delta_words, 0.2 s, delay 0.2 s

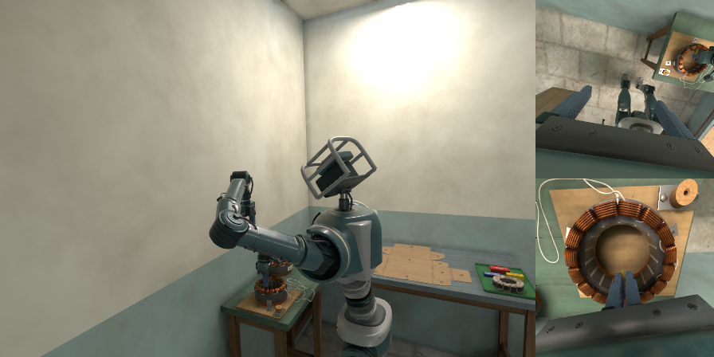R -44 702 1423, 0 100 0, -30 0 -95, 5. L -105 324 1050, 0 100 0, 49 0 87, 110. Base. Camera 791, -1 11 99, 100 5 0

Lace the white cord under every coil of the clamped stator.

R left 19 down 3 away 7 tipaway 0 open 15 B500500500
